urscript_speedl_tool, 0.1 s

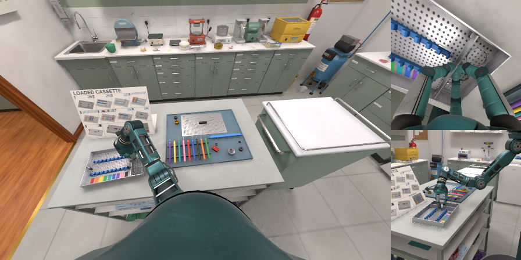R -350 663 346, -6 100 -2, 98 6 21, 0, tips 0 -11 153, 6 3 150, -5 3 151. Base. Camera 693, 0 78 63, 100 0 0

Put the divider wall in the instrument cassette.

speedl(in_tool([0.000, 0.000, 0.000, 0.00, 0.00, 0.00]), a=5)
rq_move(224)
set_thumb([0.000, 0.000, 0.000])
set_index([0.000, 0.000, 0.000])
set_middle([0.000, 0.000, 0.000])
set_base([0.000, 0.000, 0.00])
